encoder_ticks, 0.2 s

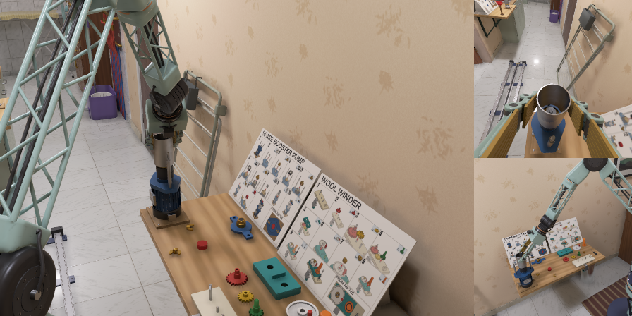R joints -4 38 109 110 22 46, 954 181 299, 58 40 -71, 56 -83 0, 67. Torso joints 156. Base. Camera -425 -557 913, 87 29 -40, 32 -95 0
2006,2480,3291,3296,2304,2571,67,156,0,0,2048

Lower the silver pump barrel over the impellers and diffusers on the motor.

2007,2483,3294,3311,2306,2556,59,156,0,0,2048
